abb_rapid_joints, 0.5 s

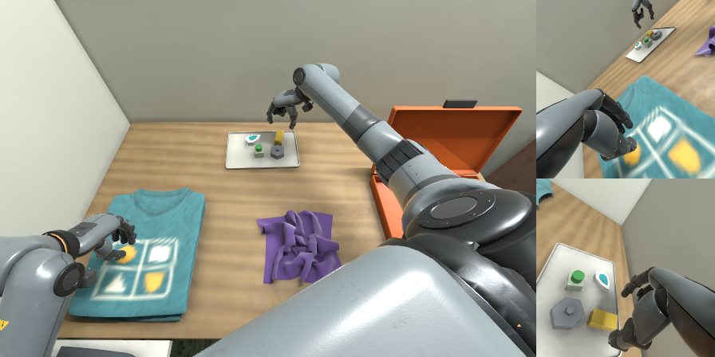R joints 31 45 -14 69 69 -62 -35, 669 -386 91, 3 1 -100, 82 57 3, 39, tips 17 9 124, 27 84 125, 6 43 74, -13 40 66. L joints -6 35 -19 136 31 -77 4, 438 165 127, -2 1 -100, -81 58 2, 14, tips 17 -31 124, 25 -62 125, 6 -62 125, -14 -63 121. Torso joints 711. Base. Camera 115 -34 656, 51 -28 -81, -47 -88 0
T_ROB_R: MoveAbsJ [30.7,44.8,-14.3,69.2,69.2,-61.6,-35.3], vmax, fine, tool0;
T_ROB_R: g_MoveTo 38.5;
T_ROB_R: Set_thumb [16.7,8.6,123.6];
T_ROB_R: Set_index [26.9,83.8,125.4];
T_ROB_R: Set_middle [5.6,43.4,74.4];
T_ROB_R: Set_ring [-13.1,40.2,66.3];
T_ROB_L: MoveAbsJ [-5.9,35.2,-19.5,136.4,31.4,-77.4,3.8], vmax, fine, tool0;
T_ROB_L: g_MoveTo 14.5;
T_ROB_L: Set_thumb [17.1,-31.1,123.8];
T_ROB_L: Set_index [24.9,-62.1,124.5];
T_ROB_L: Set_middle [5.6,-62.1,124.7];
T_ROB_L: Set_ring [-14.0,-63.0,121.2];
Set_torso [710.8];
Set_base [0.0,0.0,0.0];

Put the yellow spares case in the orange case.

T_ROB_R: MoveAbsJ [31.1,40.6,-16.0,61.4,69.1,-56.6,-40.8], vmax, fine, tool0;
T_ROB_R: g_MoveTo 28.6;
T_ROB_R: Set_thumb [16.8,13.8,123.6];
T_ROB_R: Set_index [26.1,74.6,125.4];
T_ROB_R: Set_middle [5.6,43.5,74.5];
T_ROB_R: Set_ring [-13.2,40.2,66.4];
T_ROB_L: g_MoveTo 14.2;
T_ROB_L: Set_thumb [17.2,-30.8,123.9];
T_ROB_L: Set_index [24.8,-62.2,124.3];
T_ROB_L: Set_middle [5.6,-61.4,124.3];
T_ROB_L: Set_ring [-14.4,-63.0,121.2];
